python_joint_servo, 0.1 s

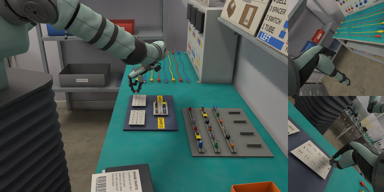R joints 41 40 -32 53 124 -108 -72, 471 -294 49, 0 0 -100, -36 93 0, 1, tips 13 30 105, 14 49 106, 5 37 59. L joints 49 12 -21 96 53 -123 78, 554 82 255, 0 0 -100, -100 0 0, 81, tips 13 10 103, 18 -89 104, 3 -89 105. Torso joints 308. Base. Camera -493 -743 511, 84 35 -42, 38 -92 -2
right.servo_j([0.720, 0.691, -0.553, 0.930, 2.156, -1.890, -1.265])
right.gripper.move(0.001)
right.move_thumb(0.013, 0.030, 0.105)
right.move_index(0.014, 0.049, 0.106)
right.move_middle(0.005, 0.037, 0.059)
left.servo_j([0.851, 0.217, -0.375, 1.674, 0.922, -2.146, 1.359])
left.gripper.move(0.081)
left.move_thumb(0.013, 0.010, 0.103)
left.move_index(0.018, -0.089, 0.104)
left.move_middle(0.003, -0.089, 0.105)
torso.move(0.308)
base.move(0.000, 0.000, 0.000)

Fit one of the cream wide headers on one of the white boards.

right.servo_j([0.720, 0.677, -0.552, 0.904, 2.144, -1.884, -1.289])
right.move_thumb(0.013, 0.034, 0.104)
right.move_index(0.014, 0.044, 0.105)
right.move_middle(0.005, 0.037, 0.058)
